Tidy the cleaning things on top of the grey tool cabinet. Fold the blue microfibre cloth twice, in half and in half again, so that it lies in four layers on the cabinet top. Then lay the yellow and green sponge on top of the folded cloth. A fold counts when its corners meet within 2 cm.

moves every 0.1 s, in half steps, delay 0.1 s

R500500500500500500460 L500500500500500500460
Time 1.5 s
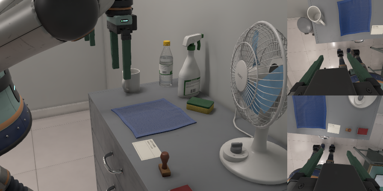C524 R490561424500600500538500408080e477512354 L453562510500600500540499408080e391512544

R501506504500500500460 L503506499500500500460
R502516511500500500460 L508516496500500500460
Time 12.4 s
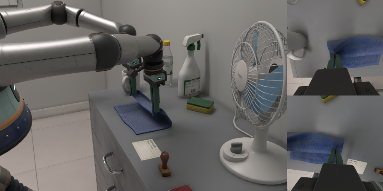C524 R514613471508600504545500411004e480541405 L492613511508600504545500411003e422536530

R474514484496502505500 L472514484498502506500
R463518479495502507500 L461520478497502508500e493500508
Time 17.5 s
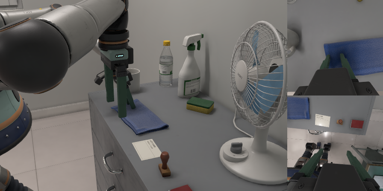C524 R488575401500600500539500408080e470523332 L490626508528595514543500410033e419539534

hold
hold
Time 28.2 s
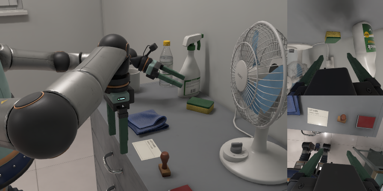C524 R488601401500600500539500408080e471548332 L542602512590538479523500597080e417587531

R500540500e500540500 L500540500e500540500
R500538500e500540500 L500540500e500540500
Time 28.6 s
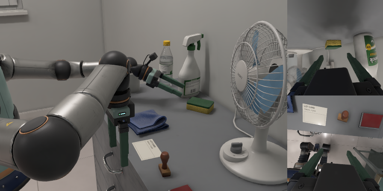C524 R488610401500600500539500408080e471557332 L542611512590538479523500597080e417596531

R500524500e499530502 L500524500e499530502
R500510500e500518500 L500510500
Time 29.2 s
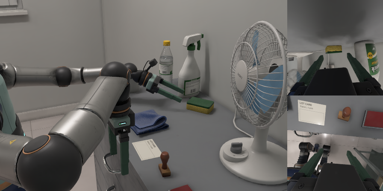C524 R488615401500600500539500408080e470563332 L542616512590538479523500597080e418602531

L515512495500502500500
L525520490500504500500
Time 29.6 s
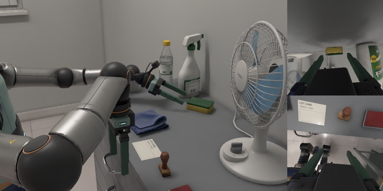C524 R488615401500600500539500408080e471563332 L545619511590538478524500597080e420602528

L536518487501502498500
L534514488
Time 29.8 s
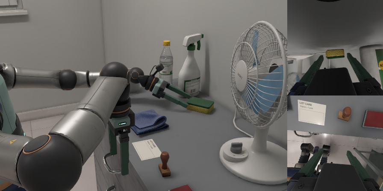C524 R488615401500600500539500408080e471563332 L549622510589538476526500597080e425603523

L529514489500500500500
L522510493
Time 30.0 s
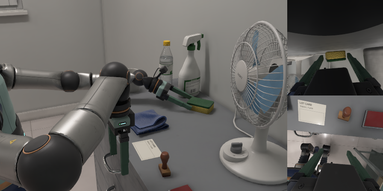C524 R488615401500600500539500408080e471563332 L553623509590537476526500597080e428602517

L514506496
L507502498500500500500
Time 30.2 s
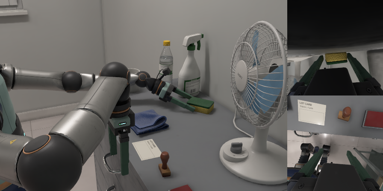C524 R488615401500600500539500408080e471563332 L556624508590537476526500597080e431601513

hold
hold
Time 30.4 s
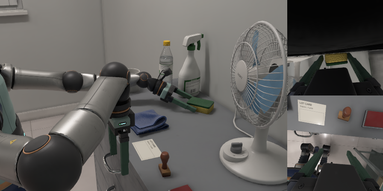C524 R488615401500600500539500408080e471563332 L557624508590537476526500597080e433600511

L500502500500500500465
hold
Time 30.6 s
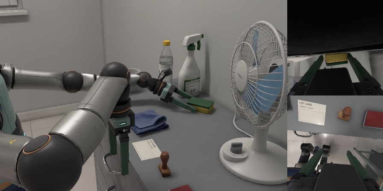C524 R488615401500600500539500408080e471563332 L557624508590537476526500597080e433600510

hold
hold
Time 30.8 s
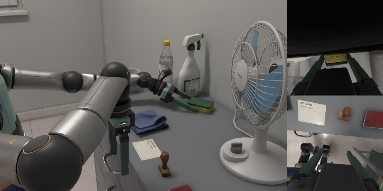C524 R488615401500600500539500408080e471563332 L557624508590537476526500597068e433600510

hold
hold
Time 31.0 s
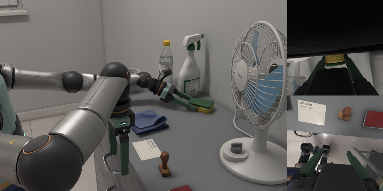C524 R488615401500600500539500408080e471563332 L557624508590537476526500597052e433600510

hold
hold
L497492503
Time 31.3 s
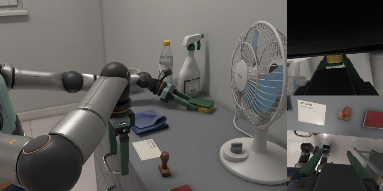C524 R488615401500600500539500408080e471563332 L557625508590537476526500597046e433600510

L492484504
L483472505
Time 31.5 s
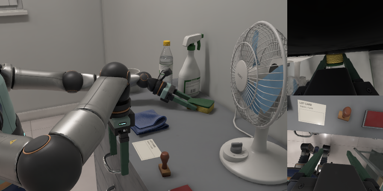C524 R488615401500600500539500408080e471563332 L556624508590537476526500597046e432600511

L476462502
L464456494500504500500
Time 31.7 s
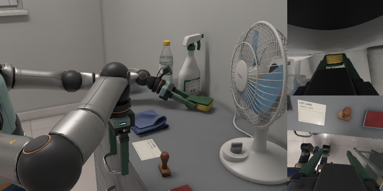C524 R488615401500600500539500408080e471563332 L555621508590537476526500597046e430600515

L450456480500508500500e457494563
L436464465500510500500e450494565
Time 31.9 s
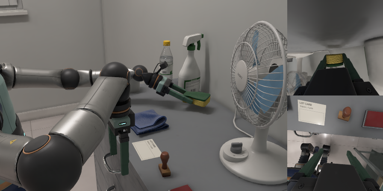C524 R488615401500600500539500408080e471563332 L551616507589537475527500596046e426600521

L428472452500512500500e449508554
L424482444500514500500e458552523
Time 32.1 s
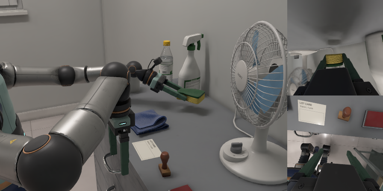C524 R488615401500600500539500408080e471563332 L544612504588537472531500595046e421599528

L422484443500516500500e463586496
L422490452498514499500e466588482
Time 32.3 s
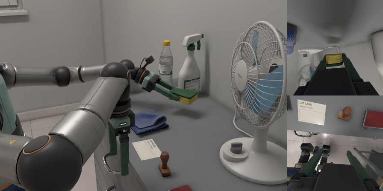C524 R488615401500600500539500408080e470563332 L535610497587538467536500593046e416604532

L419496453498512499500e465580479
L418502455500512500500e465568479
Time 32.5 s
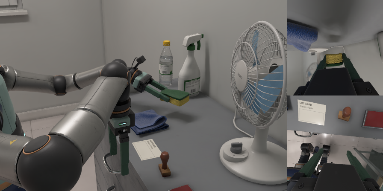C524 R488615401500600500539500408080e471563332 L527609492585537463540500591046e412614530

L418506457499514502500e465562479
L427506462499512502500e469550481
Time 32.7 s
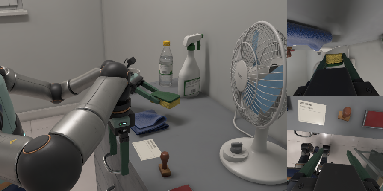C524 R488615401500600500539500408080e471563332 L518609486583537459544500590046e408621528

L438506466500510500500e472540484
L454502473498508499500e479528486
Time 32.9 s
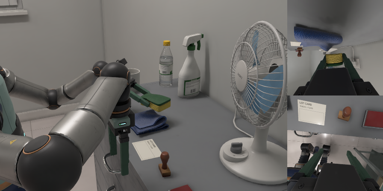C524 R488615401500600500539500408080e471563332 L509610482581538456548500588046e404627526

L472502484498506499500e488518492
L486502491e495508496
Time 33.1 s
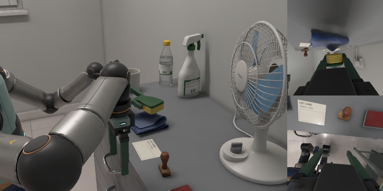C524 R488615401500600500539500408080e471563332 L504610479580537453550500586046e402630525

Le499502497
hold
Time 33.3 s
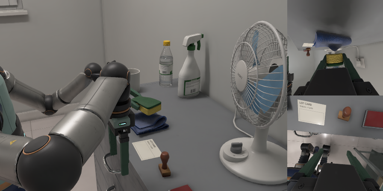C524 R488615401500600500539500408080e470563332 L502610478580537452552500586046e401632524

hold
L500506500
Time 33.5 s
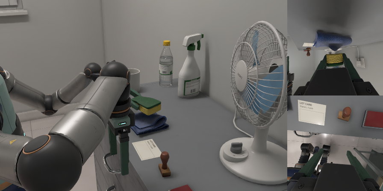C524 R488615401500600500539500408080e471563332 L502610478580537452552500586046e401632524

L501512498e499514485
L501522498e497524472
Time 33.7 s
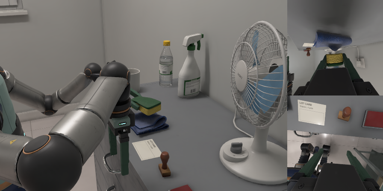C524 R488615401500600500539500408080e471563332 L502610478579537452552500586046e400632524

L501530498e495528466
L500534500501500503500e493528466
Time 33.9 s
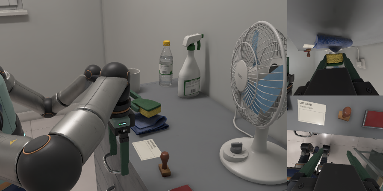C524 R488615401500600500539500408080e471563332 L502613478579537452552500586046e400634521

L500532500e491520478
L500524500
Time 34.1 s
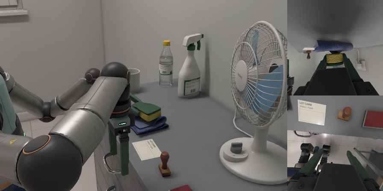C524 R488615401500600500539500408080e471563332 L502616478579538452552500586046e399638517

L500516500500500500534
hold
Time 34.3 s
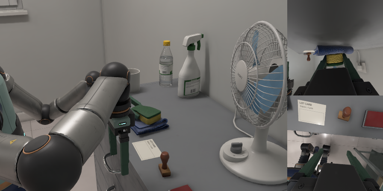C524 R488615401500600500539500408080e471563332 L502619478579538452552500586046e398639516

hold
hold
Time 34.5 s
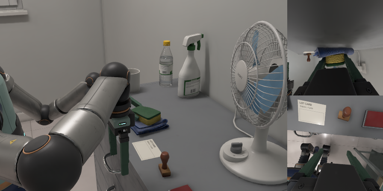C524 R488615401500600500539500408080e471563332 L502620478579538452552500586059e398639516

hold
hold
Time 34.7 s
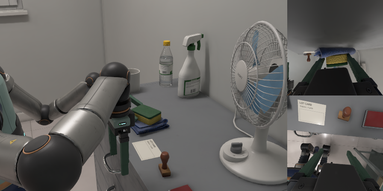C524 R488615401500600500539500408080e471563332 L502620478579538452552500586076e398639516

hold
hold
L497494503
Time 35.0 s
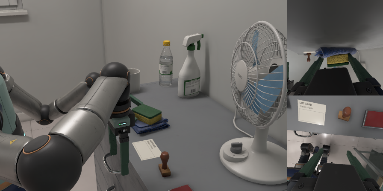C524 R488615401500600500539500408080e471563332 L502620478579538452552500586080e398639516

L492488506
L487478508e501504496
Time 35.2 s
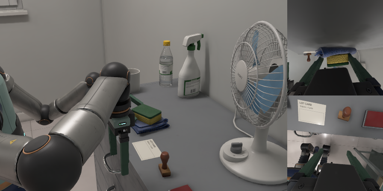C524 R488615401500600500539500408080e471563332 L502619478579538452552500586080e398639516

L481468512e505506487
L476454515501500498500
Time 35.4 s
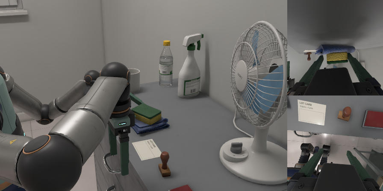C524 R488615401500600500539500408080e471563332 L500617479579538452552500586080e398639516

L473444516
L476434515e527484501
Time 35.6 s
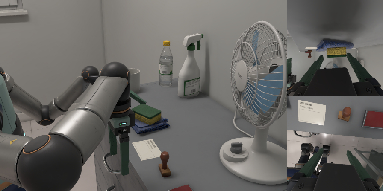C524 R488615401500600500539500408080e471563332 L498612480579537452552500586080e399639516

L480430510e539482490
L482434509e543480485
